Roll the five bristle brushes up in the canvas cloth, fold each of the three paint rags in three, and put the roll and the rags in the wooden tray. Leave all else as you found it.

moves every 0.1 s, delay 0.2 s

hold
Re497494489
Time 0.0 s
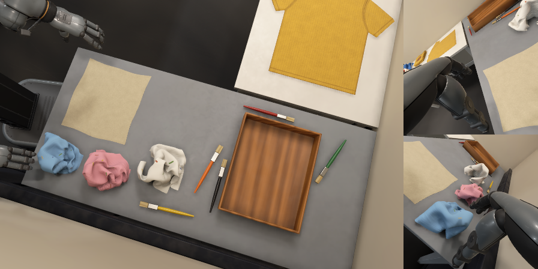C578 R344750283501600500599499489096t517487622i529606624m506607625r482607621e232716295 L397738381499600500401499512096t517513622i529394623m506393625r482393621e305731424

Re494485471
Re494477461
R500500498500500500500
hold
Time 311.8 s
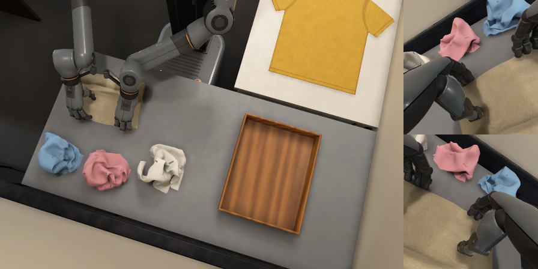C578 R391784335517599498477502403060t517509623i527585625m506585625r484585621e395718448 L424785328484599505518498598060t517491624i527416624m506415624r484415621e514711389

hold
R500502500 L500501500
R500503500 L500502500
R500503500 L500503500
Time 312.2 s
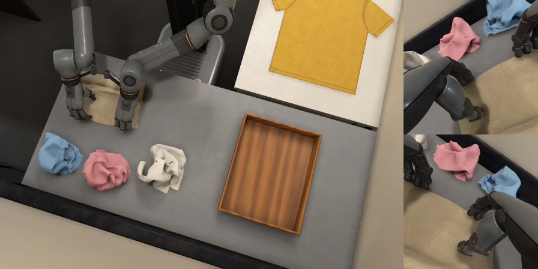C578 R391784335517599498477502403060t517509623i527585625m506585625r484585621e395718448 L424786328484599505518498598060t517491624i527416624m506415624r484415621e514711389

R500503500 L501503500
hold
hold
hold
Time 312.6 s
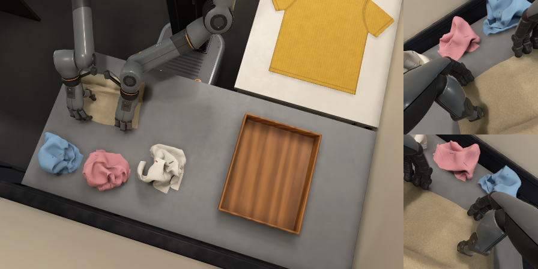C578 R391785335517599497477501403059t517509623i527585625m506585624r484585621e395718447 L424786328483599505518498598060t517491624i527416624m506415624r484415621e513711390

R500504501499500500500 L500503500499500500500
R500504502497500500500 L500503500498500501500
R500504502498500500500r500501500 Lm500500501
R500503501
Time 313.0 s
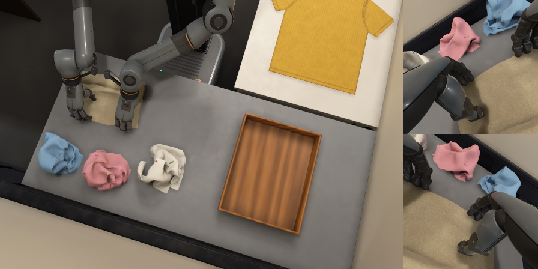C578 R391785335516599495477499403059t517509623i527585625m506584624r484585621e395718448 L424786328483599503518500598060t517491624i527416624m506415624r484415621e513711390

hold
Rm500501501
Rt500503500i500498500m500498501r500497500 Lt500498500i500504500m500503500r500503500
R500503501t500505500i500496500m500495500r500495500 L501502501t500495500i499506500m500505500r500505500
R501503502t500505500i500495500 L501502502502500500500
R501503504t500505500i500495500m500495500r500495500 Lt500496500i499505500m500505500r500505500
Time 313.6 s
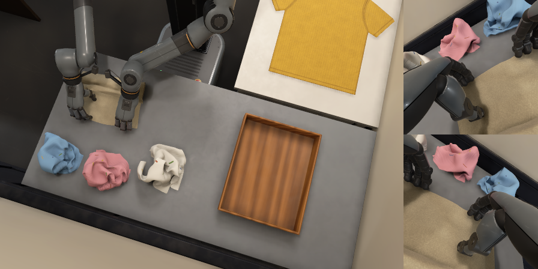C578 R391785335516598493477497403059t517509623i527584625m506585625r484585621e396718449 L424786328483598502518501598059t517491624i527416624m506416625r484416621e514711390

R501503504t500504500i500495500m500495500r500495500 L501502502t500496500i500505500m500505500r500505500
R500503504t500504500i500495500m500495500r500495500 L501502503502500499500t500496500m500505500r500505500
R500503503t500504500i500495500m500495500r500495500 L501502503t500496500i500504500m500505500r500505500
R500503503i499495500m500496500r500495500 L501502502t500496500i500504500m500505500r500505500
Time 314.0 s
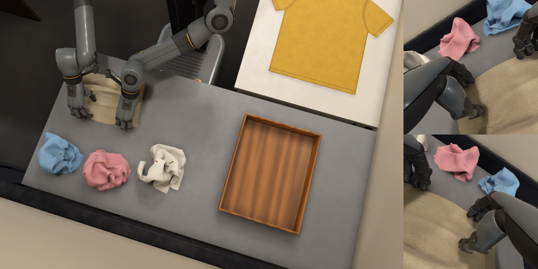C578 R391785336516598493477497403047t517515623i526578625m506580624r485579621e396718450 L424786329483598503518500598047t517486624i526423624m506421624r485421621e514711390

R501503503t500504500i499494500m500496501r500495500 L501502502t500496500i500504500m500505500r500505500
R501503504t500504500i499494500m500496501r500495500 L501502502502499500500t500496500i500504500m500504500r500505500
R501503504t500504500i499494500m500496500r500495500 L501502502t500496500i500504500m500504500r500505500
R500503504t500504500i499494500m500495500r500495500 L501502502502500499500t500495500i500504501m500504501r500504500
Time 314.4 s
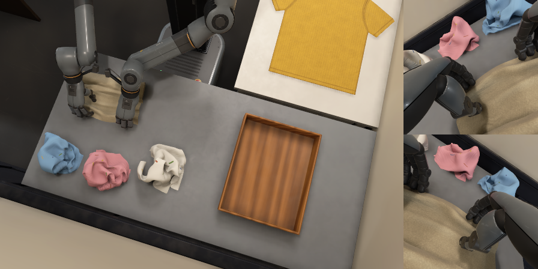C578 R392785337516598493477497403037t517519624i526572625m506575624r485573621e396718451 L425786330483599504518499598037t517481624i526428624m506427624r485427621e515711390

R500503504t500504500i499494500m500495500r500495500 L501502502t500495500i500504501m500504501r500504500
Rt500504500i499494500r500495500 L501502502t500495500i500505500m500504501r500504500
R501503503t500504500i499494500m500496501r500495500 L502503503501500500500t500495500i499507499m500505500r500504500
R501503504t500504500i499494500m500496501r500495500 L502503503502500500500t500495500i499507500m500505500r500504500
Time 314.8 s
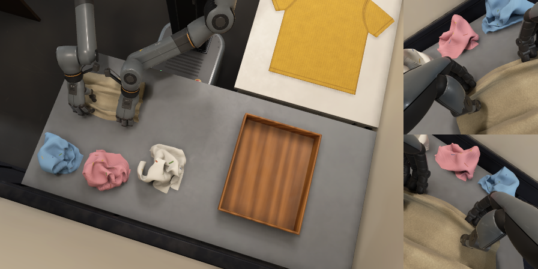C578 R392785338516598493477497403028t517523624i525565625m506570624r486568621e396719452 L425786331484599506518497598028t517477624i525432625m506431624r486432621e515711390

R501503504t500504500i499493499m500496500r500495500 Lt500495500m500505500r500504500
R500503504t500505500i499493499m500495500r500495500 L501502502t500495500i499505500m500504501r500504500
R500503503t500505500i499494500m500495500r500495500 L501502503502500499500t500495500i499507500m500504501r500504500
R500503503t500505500i500495500r500495500 L502502503t500495500i499507500m500504501r500504500
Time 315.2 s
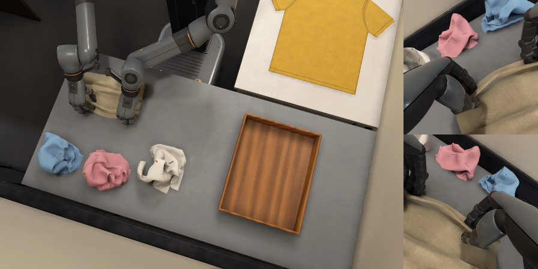C578 R392785339516598493477497403015t517529624i524557625m506564624r486561621e396719453 L425786332484598507518496598014t517470624i525441625m506438624r486438621e515712391

R501502504t500505500i500495499m500496501r500495500 Lt500495500i499507499m500505500r500504500
R501502504t500505500m500496501r500495500 L502502502501500500500t500494500i499507498m500505500r500504500
R501503503t500505500m500496500r500495500 L501502502t500494500m500505501r500504500
Rt500506499m500495500r500495500 Lt500493500m500504501r500504500
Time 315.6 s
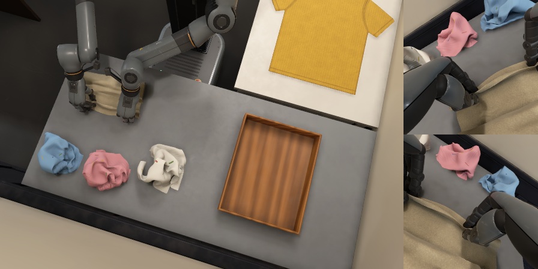C578 R392785340516598494477497403003t517534624i524550625m506558624r487555621e396719454 L425786333485598509518494598001t517464624i524448625m506445624r486442621e516712391

R500503502t500507499m500496500r500496500 L501502501t500497499m500505500r500504500
Rt500507500m500496501 Lt501489497i499506498m500502499r501506500
Rt500502500i500498500m500496501 Lt502477492i499513495m500505497
Rm500496500 Lt504467486i499518492m500507496
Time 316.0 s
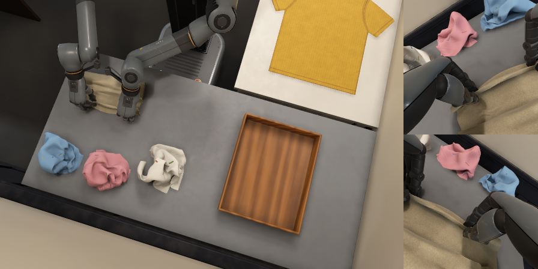C578 R393785340516598494477497403000t517536624i524551625m506553624r487549621e396719454 L426786333484598509518494598000t516463625i524448625m506449625r487447621e516712391

Rt502516495i499491497m500497499 Lt505466484i498520491m500508495
Rt503527490i499486494m500495497
Rt505535484i498482491m500493495
Rm500493496 Lt505467485
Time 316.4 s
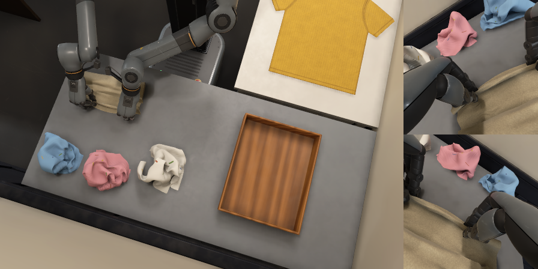C578 R393785340516598494477497403000t516536625i524550625m506549625r487548621e396719454 L426786334484598509518494598000t516462625i524449625m506449625r487452621e516712391

hold
hold
R500501501 L500500500e502498497
R500499502500500500500 L501498501499500500500
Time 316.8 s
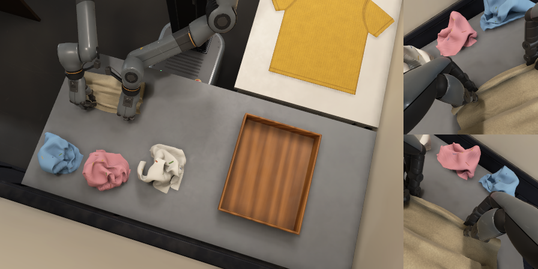C578 R393785340516598494477498403000t516539624i524551625m506550624r487548621e396719454 L426786334484598509518494598000t516462625i524449625m506449624r487452621e516712391

R500497502 L501496501498500500500
R500494501 L501495503497500501500
R500492501499500500500 L500494503497500501500
R501493502 L501494503497500501500
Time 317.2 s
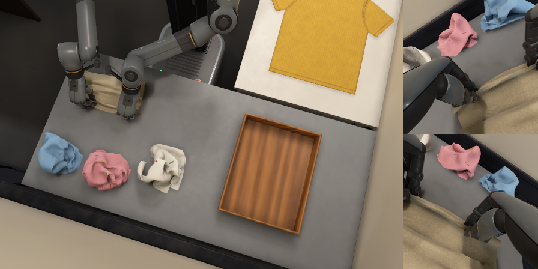C578 R393784341516598494477498403000t516539624i524552625m506550624r487548621e396719455 L426785334484598507518496598000t516462625i524449625m506449624r487452621e517712391

R501494503499500501500 L501494504497500501500
R501494504499500501500 L501494505497500501500
R502494506498500500500 L501493506496500501500
R502493507497500500500 L502493507496500501500
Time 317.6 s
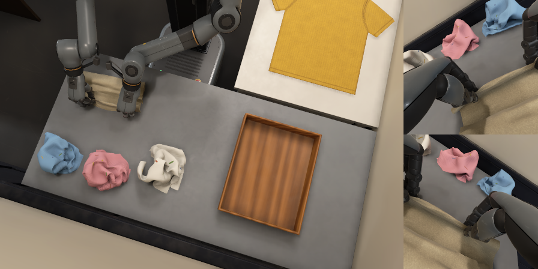C578 R393781342515599492477496403000t516539624i524552625m506550624r487548621e396719457 L426783335483598503518500598000t516462625i524449625m506449624r487452621e520713392

R502493507497500501500t505532485 L502494508496500501500
R502493506497500501500 L502494507496500502500
R503494507497500501500 L502494507496500502500
R503494507497500501500 L502494508496500501500
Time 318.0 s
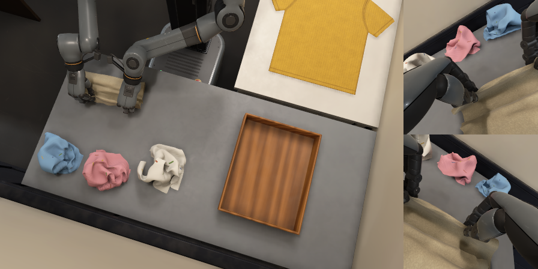C578 R394778345515598488477492403000t516539624i524552625m506550624r487548621e397720462 L427779338481598497518507598000t516462625i524449625m506449624r487452621e523714394

R503495508498500501500 L503495508497500501500
R503496509498500501500 L503496509497500501500
R503497509497500501500 L503497509497500501500
R503496508497500500500 L502496508497500501500
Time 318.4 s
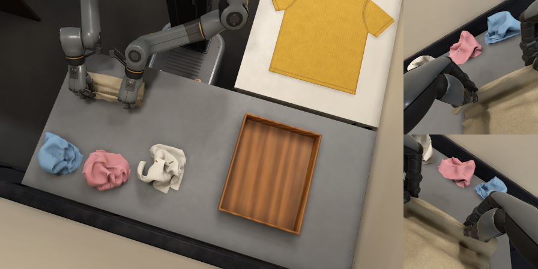C578 R395776348513598484477488403000t516539624i524551625m506550624r487548621e398720467 L428777341479597491518512598000t516462625i524449625m506449624r487452621e526715397

R502496507497500500500 L502497508498500500500
R501498507 L502498506498500500500
R501499504 L501499503e503499499
hold
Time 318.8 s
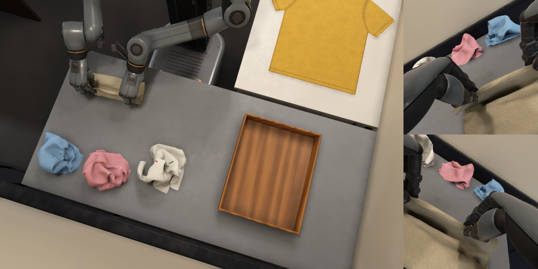C578 R396774351512597480477483404000t516539624i524551625m506550624r487548621e400720472 L429775345478597487517517597000t516462625i524449625m506449624r487452621e529716399

hold
hold
hold
R501499503499500501500 L501499503
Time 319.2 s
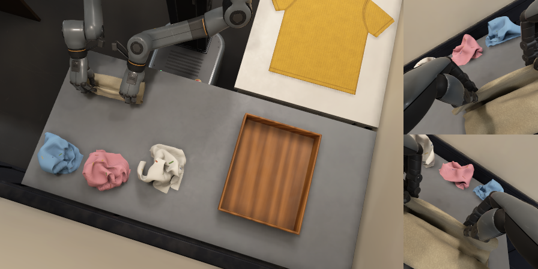C578 R396774352512597480477483404000t516539624i524551625m506550624r487548621e401720474 L429775345478597487517517597000t516462625i524449625m506449624r487452621e529716399

R502499506498500501500 L502499506499500501500
R503499508 L503499508498500501500
R503499509498500500500 L503499510498500500500
R503498509497500501500 L502499510498500500500
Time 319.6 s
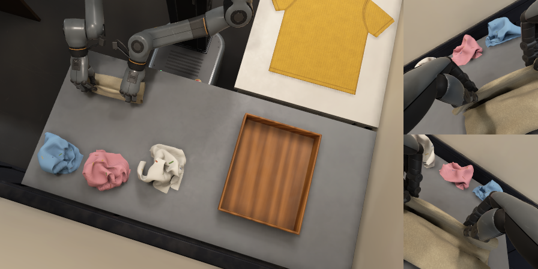C578 R396774353512597478477481404000t516539624i524551625m506550624r487548621e401720475 L429775347477596486517518597000t516462625i524449625m506449624r487452621e530716400

R503499509 L502498509498500501500
R503499509498500500500 L503499509498500501500
R503500509498500500500 L503501509498500501500
R502501509499500501500 L503501509
